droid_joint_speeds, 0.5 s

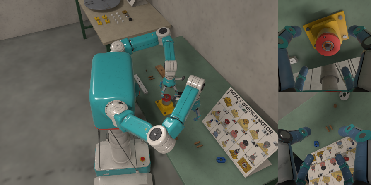R joints 104 78 -65 104 118 -108 21, 397 -302 334, 0 0 -100, 83 56 0, 65, tips 0 -39 123, 39 0 123, 0 39 123, -39 0 123. L joints 97 35 -75 110 -81 87 51, 357 35 149, 0 -1 -100, 71 -70 1, 102, tips 0 58 123, 57 0 123, 0 -58 123, -59 0 123. Torso joints 404. Base. Camera 105 -1058 1329, 4 68 -73, 100 -7 -2

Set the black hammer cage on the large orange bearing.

[0.00, 0.00, 0.00, 0.00, 0.00, 0.00, 0.00, 0.48, 0.000, 0.000, 0.000, 0.000, 0.000, 0.000, 0.000, 0.000, 0.000, 0.000, 0.000, 0.000, -0.21, 0.21, -0.11, -0.23, -0.16, -0.08, -0.20, 0.44, 0.000, -0.022, 0.000, -0.028, 0.000, 0.000, 0.000, 0.033, 0.000, 0.035, 0.000, 0.000, 0.000, 0.000, 0.000, 0.000]
